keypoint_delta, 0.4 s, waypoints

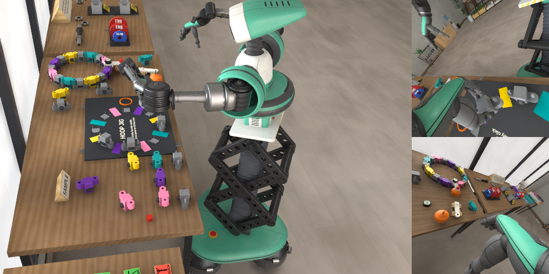R -8 961 2016, 0 100 -1, -78 1 63, 96, tips 15 -12 123, 21 106 124, 4 106 125, -13 107 122, -28 104 102. L -191 1065 1622, -1 100 -2, -58 -2 -81, 30, tips 15 -24 124, 24 -69 126, 7 -69 125, -11 -42 56, -22 -42 51. Base. Camera 1187, 5 62 79, 100 -8 0

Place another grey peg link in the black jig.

R500501500 L512543538509500511489500490t503476493i497513496m499512496r500500500l501500500 B500500500
